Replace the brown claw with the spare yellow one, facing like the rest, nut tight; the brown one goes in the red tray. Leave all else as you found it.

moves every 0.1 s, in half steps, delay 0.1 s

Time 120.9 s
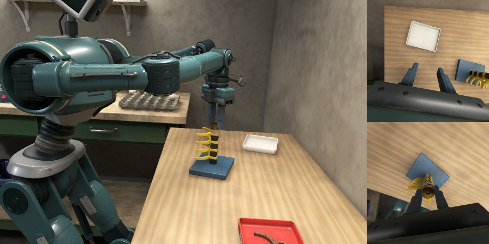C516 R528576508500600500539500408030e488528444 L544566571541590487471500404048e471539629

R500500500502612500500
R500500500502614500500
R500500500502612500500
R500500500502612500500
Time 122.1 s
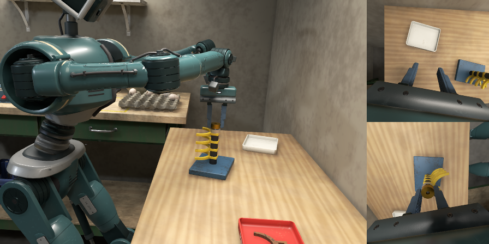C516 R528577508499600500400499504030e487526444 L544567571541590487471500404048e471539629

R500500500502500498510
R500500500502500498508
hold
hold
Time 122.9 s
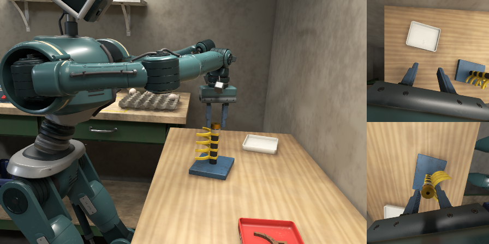C516 R528577508500600500407500464038e487527444 L544566571541590487471500404048e471539629

R500500500500388500500
R500500500500388500500
R500500502498388500500
R500500500500388498500
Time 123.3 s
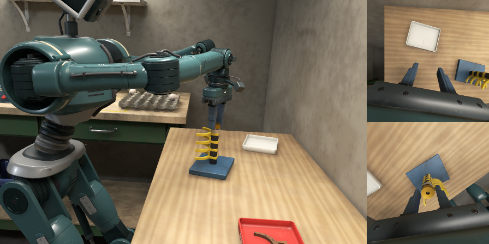C516 R528577508500600500461500408038e488527444 L544566571541590487471500404048e471539629

R500500500500388498500
R500500498500388500500
R500500500498388500500
R500500500498390500500
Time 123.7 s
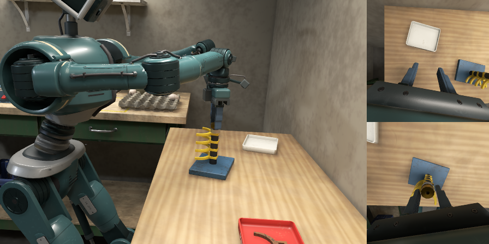C516 R528577507500600500539500408038e488527444 L544567571541590487471500404048e471539629

R500500500500388500500
R500500500500386500500
R500500500500386498500
R500500500500386498500
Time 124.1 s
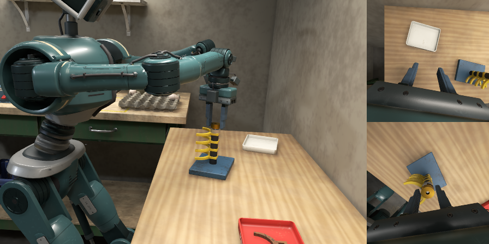C516 R528577508500600500594500465038e488528444 L544567571541590487471500404048e471539629

R500500500500388500500
R500500500498388500500
R500500502498388500500
R500500500500388500500
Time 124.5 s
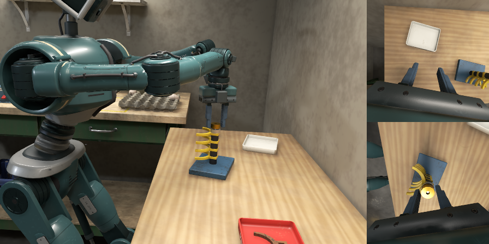C516 R528577508500600500590500543038e488528444 L544567571541590487471500404048e471539629

R500500500500388500500
R500500500500388500500
R500500500498388500500
R500500500498388500500
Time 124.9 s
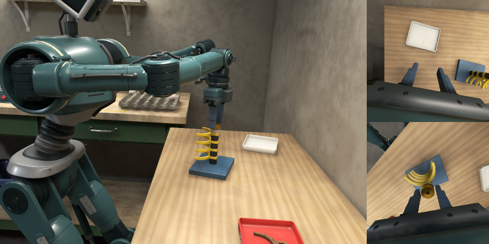C516 R528576508500600500531500595038e488528444 L544566571541590487471500404048e471539629

R500500500500388500500
R500500500500388500500
R500502500500412500500
R500502500500454500500
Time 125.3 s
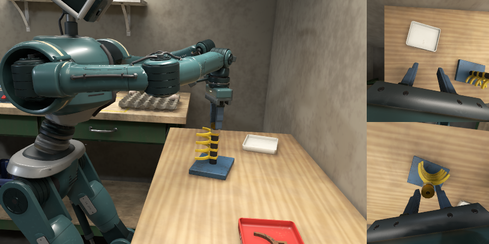C516 R528577508500600500458500591038e488529444 L544566571541590487471500404048e471539629

R500500500
hold
hold
R500500500500500498462
hold
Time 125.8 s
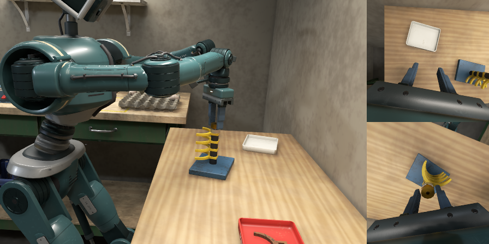C516 R528577508500600500453499588038e488529444 L544566571541590487471500404048e471539629

hold
hold
hold
hold
R500500500500524500500
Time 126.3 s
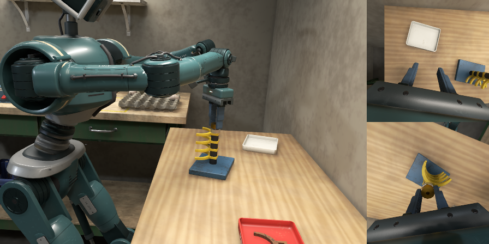C516 R528577508500600500453500588030e488529444 L544566571541590487471500404048e471539629

R500500500500566502500
R500500500500600502500
R500500500500610502500
R500500500502612500500
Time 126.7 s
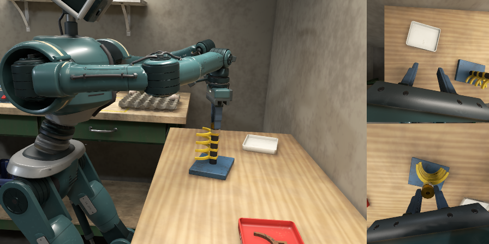C516 R528577508500600500501500600030e488528444 L544566571541590487471500404048e471539629

R500500500502614500500
R500500500502614502500
R500500500502612500500
R500500500502612500500
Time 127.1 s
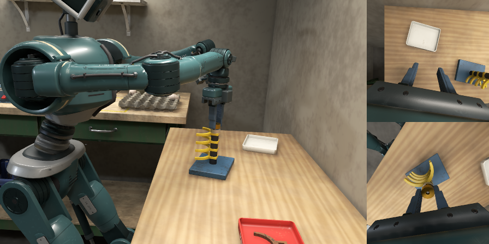C516 R528577508500600499573500568030e488528444 L544566571541590487471500404048e471539629

R500500500502612500500
R500500500502612500500e499506496
R500500500502612500500
R500500500502612500500
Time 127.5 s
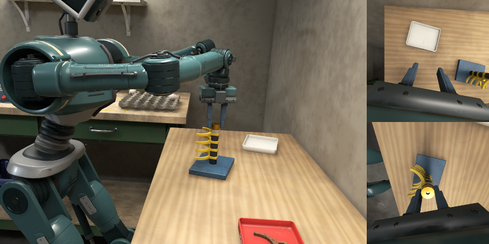C516 R528577508500600499600500495030e488528444 L544566571541590487471499404048e471539629

R500500500502614500500
R500500500502614500500
R500500500502612500500
R500500500502612500500
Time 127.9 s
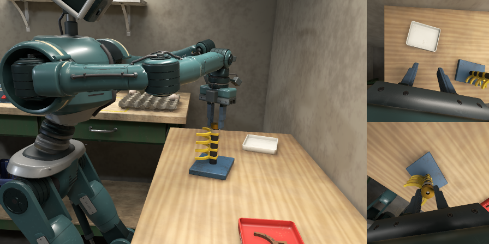C516 R528577508500600500565500424030e488528444 L544567571541590487471500404048e471539629

R500500500502612500500
R500500500502614500500
R500500500502614500500
R500500500502612500500
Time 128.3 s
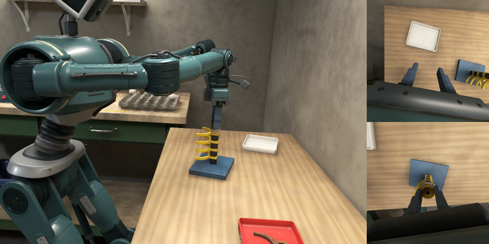C516 R528577508500600500490500401030e488527444 L544567571541590487471499404048e471539629

R500500500502612500500
R500500500502612500500
R500500500502612500500
R500500500502612500500
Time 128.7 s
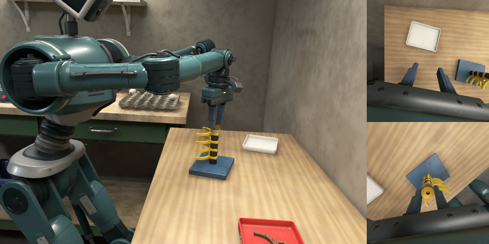C516 R528577508499600500422499438030e488527444 L544567571541590487471499404048e471539629

R500500500502612498500e499506494
R500500500502588498500
R500500500502546498500
hold
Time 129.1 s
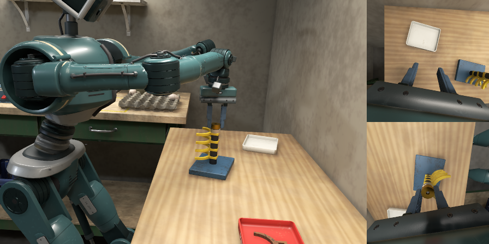C516 R528577508500600500400500502030e488528444 L544567571541590487471500404048e471539629

hold
hold
R500500500500500500510
R500500500500500500508
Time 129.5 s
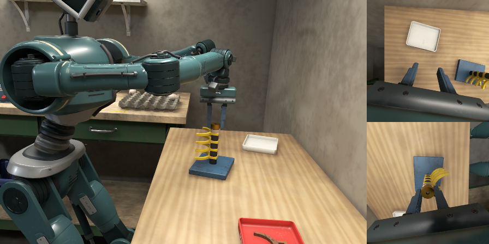C516 R528577508499600500400499504033e488528444 L544567571541590487471500404048e471539629

hold
hold
R500500500500476498500
R500500500500432498500
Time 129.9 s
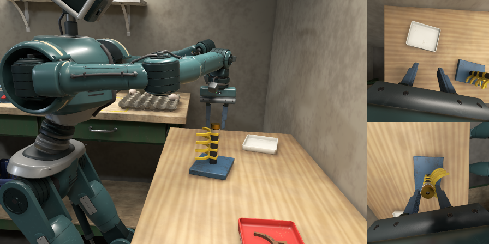C516 R528577508500600500400500499038e488528444 L544566571541590487471500404048e471539629

R500500500500400500500
R500500500500390500500
R500500500500386500500
R500500500500388500500
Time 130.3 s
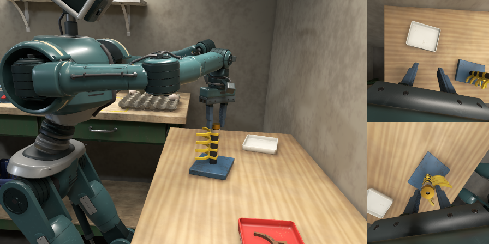C516 R528577508500600500429500430038e488528444 L544567571541590487471500404048e471539629

R500500500498390500500
R500500500498388498500
R500500500500388498500
R500500500500388500500
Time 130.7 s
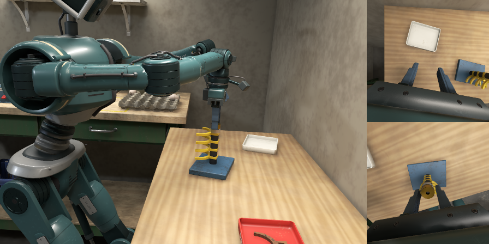C516 R528577508500600500500500400038e488528444 L544567571541590487471500404048e471539629

R500500500500388500500
R500500502500388500500
R500500500500388500500
R500500500498388500500
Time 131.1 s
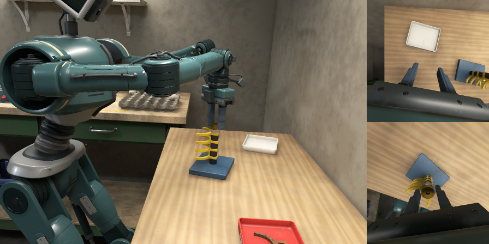C516 R528577508500600500573500431038e488528444 L544566571541590487471500404048e471539629

R500500500498388500500
R500500500500388500500
R500500500500388500500
R500500500500390498500
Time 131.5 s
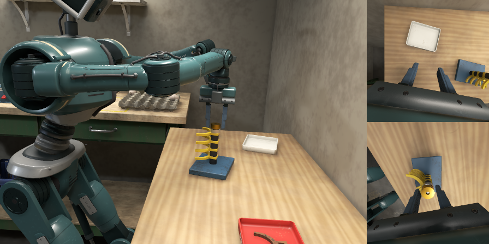C516 R528577508500600500600500505038e488529444 L544566571541590487471500404048e471539629

R500500500500390498500
R500500500500388500500
R500500500498388500500
R500500500498390500500
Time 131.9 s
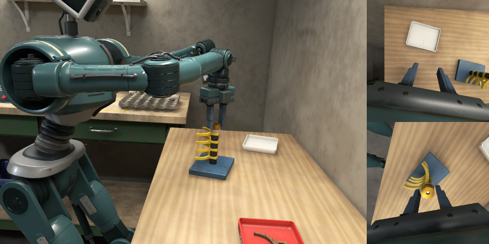C516 R528577508500600500566500575038e488529444 L544566571541590487471500404048e471539629

R500500500498388500500
R500500500500388500500
R500500500500388500500
R500500500500388500500
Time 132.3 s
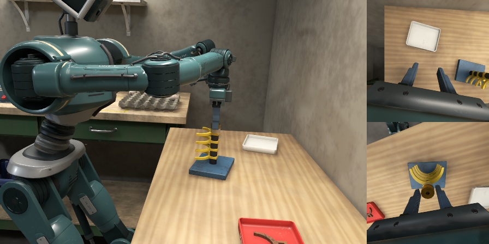C516 R528577508500600500492500600038e488529444 L544567571541590487471500404048e471539629

R500500500500410500500
R500500500500456500500
hold
hold
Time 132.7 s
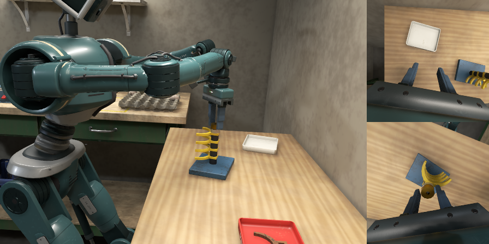C516 R528577508500600500453500588038e488529444 L544566571541590487471500404048e471539629

R500500500500500500462
hold
hold
hold
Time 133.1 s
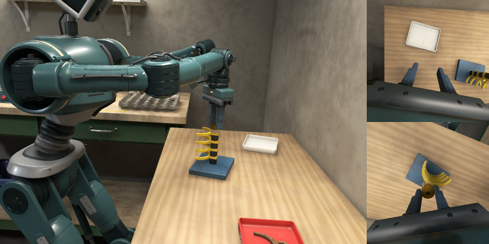C516 R528577508500600500453500588030e488529444 L544567571541590487471500404048e471539629

R500500500500508500500
R500500500500546500500
R500500500500586500500
R500500500500606500500
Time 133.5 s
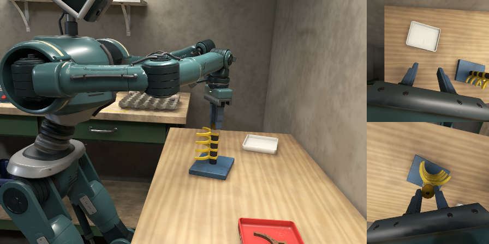C516 R528577508500600500482500598030e488529444 L544566571541590487471500404048e471539629

R500500500500612500500
R500500500500612500500
R500500500500612500500
R500500500502612500500
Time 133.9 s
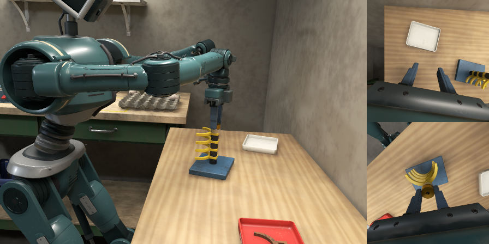C516 R528577508500600500558500581030e488528444 L544566571541590487471500404048e471539629

R500500500502612500500
R500500500502612500500
R500500500502612500500
R500500500502612500500
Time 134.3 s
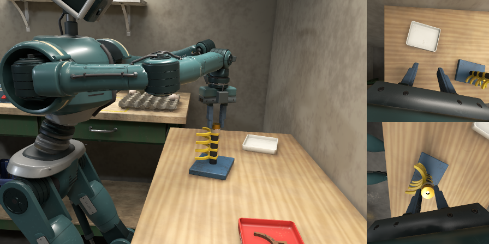C516 R528577508500600499599500514030e488528444 L544567571541590487471500404048e471539629

R500500500502612500500
R500500500502612500500
R500500500502612500500e499504496
R500500500502612500500
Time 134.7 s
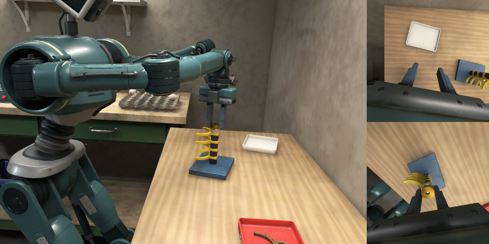C516 R528577508500600499579500439030e488528444 L544567571541590487471500404048e471539629

R500500500502612500500
R500500500502612500500
R500500500502614500500
R500500500502614500500
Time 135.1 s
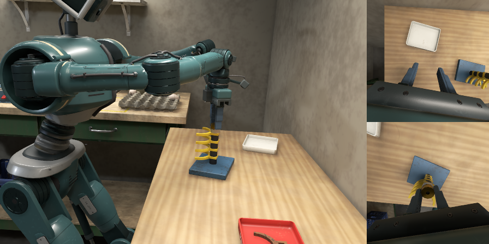C516 R528577508500600500511500401030e488528444 L544567571541590487471500404048e471539629

R500500500502612500500
R500500500502610500500
R500500500502612500500
R500500500502614500500
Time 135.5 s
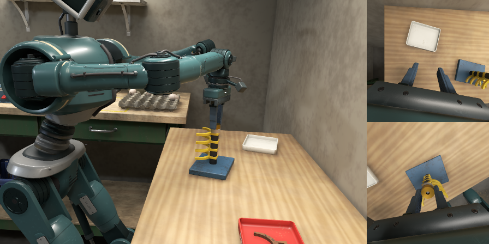C516 R528577508499600499436499423030e488527444 L544567571541590487471499404048e471539629

R500500500502614498500e499506494
R500500500502614498500
R500500500502606500500
R500500500502568500500 L500500500
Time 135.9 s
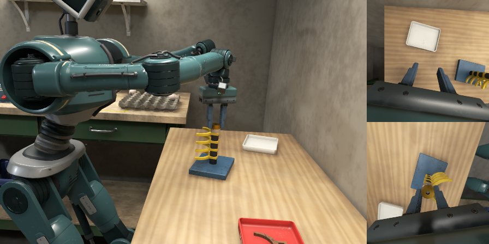C516 R528577508499600500400499493030e488528444 L544567571541590487471499404048e471539629

hold
hold
hold
R500500500500500498510
R500500500500500498508
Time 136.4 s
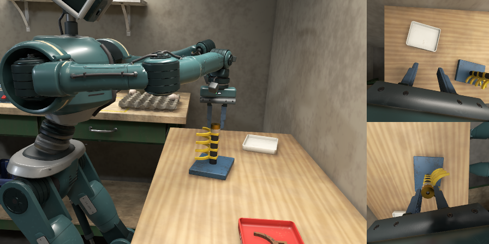C516 R528577508500600500400500503030e488528444 L544567571541590487471500404048e471539629

hold
R500500500502500500500
R500500500502476500500
R500500500500434500500
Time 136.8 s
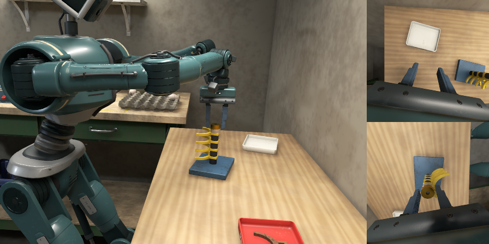C516 R528577508500600500400500502038e488528444 L544567571541590487471500404048e471539629

R500500500498400500500
R500500500498390500500
R500500500500388500500
R500500500500388500500
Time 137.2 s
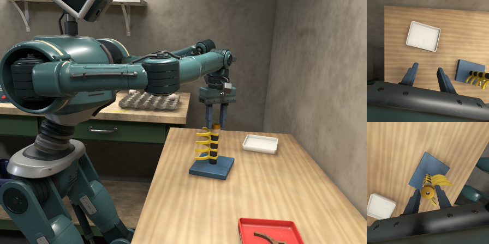C516 R528577508500600500421500438038e488528444 L544567571541590487471500404048e471539629

R500500500500388500500
R500500500500388500500
R500500500500386500500
R500500500500388498500
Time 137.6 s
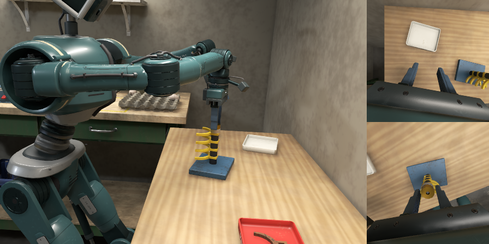C516 R528577507500600500491500400038e488528444 L544567571541590487471500404048e471539629

R500500500500388498500
R500500500498388500500
R500500500498388500500
R500500502500386500500
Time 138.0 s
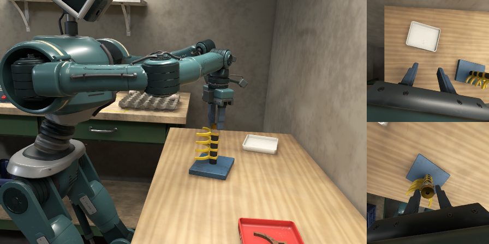C516 R528577507500600500565500424038e488528444 L544566571541590487471500404048e471539629

R500500500500388500500
R500500500500388500500
R500500500500388500500
R500500500500388500500
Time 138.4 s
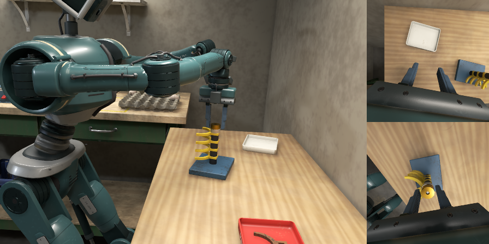C516 R528577508500600500600500494038e488529444 L544567571541590487471500404048e471539629

R500500500500388498500
R500500500500388498500
R500500500498388500500
R500500500498386500500
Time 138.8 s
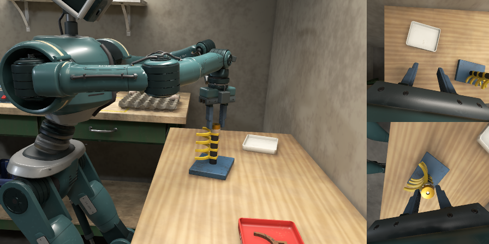C516 R528577508500600500573500568038e488529444 L544567571541590487471500404048e471539629

R500500500500388500500
R500500500500388500500
R500500500500388500500
R500500500498388498500
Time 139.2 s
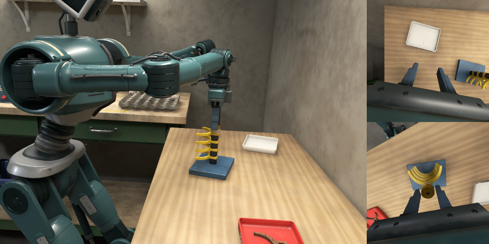C516 R528577508500600500502500600038e488529444 L544566571541590487471500404048e471539629

R500500500500410498500
R500500500500452500500
hold
hold
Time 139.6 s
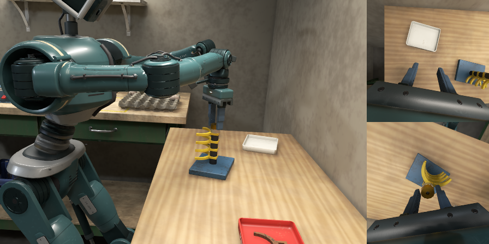C516 R528577508500600500453500588038e488529444 L544566571541590487471500404048e471539629

hold
R500500500500502500462
hold
hold
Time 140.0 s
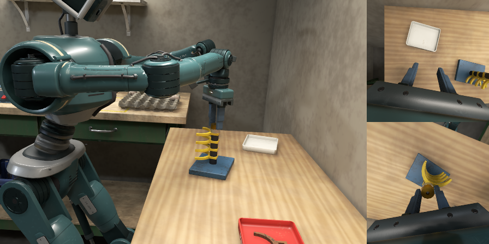C516 R528577508500600500453500589031e488529444 L544567571541590487471500404048e471539629

hold
R500500500500522500500
R500500500500564500500
R500500500500598500500
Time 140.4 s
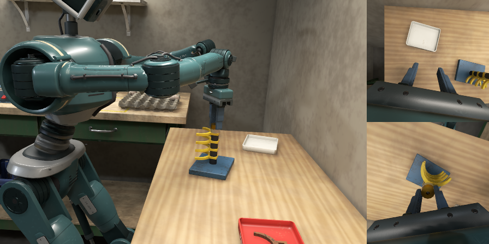C516 R528577508500600500472500596030e488529444 L544567571541590487471500404048e471539629

R500500500500608500500
R500500500500610500500
R500500500502610500500
R500500500502610500500
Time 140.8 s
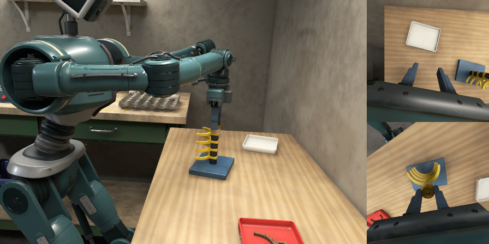C516 R528577508500600500547500588030e488528444 L544567571541590487471500404048e471539629

R500500500502612500500
R500500500502610500500
R500500500502610500500
R500500500502610500500
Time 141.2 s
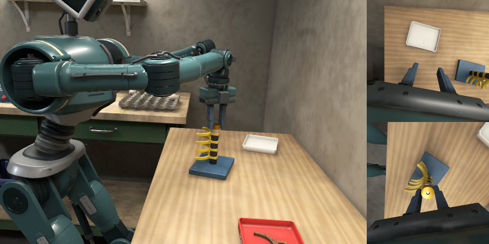C516 R528577508500600499596500528030e488528444 L544567571541590487471500404048e471539629

R500500500502608500500
R500500500502610500500
R500500500502610500500
R500500500502610498500e499508494
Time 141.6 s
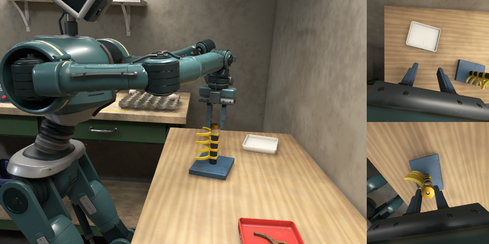C516 R528577508499600499588500452030e488528444 L544567571541590487471500404048e471539629

R500500500502610498500
R500500500502610500500
R500500500502610500500
R500500500502610500500
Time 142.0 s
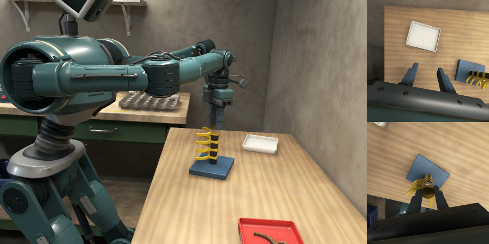C516 R528577508500600500527500404030e488529444 L544567571541590487471500404048e471539629

R500500500502610500500
R500500500502610500500
R500500500502610500500
R500500500502598500500
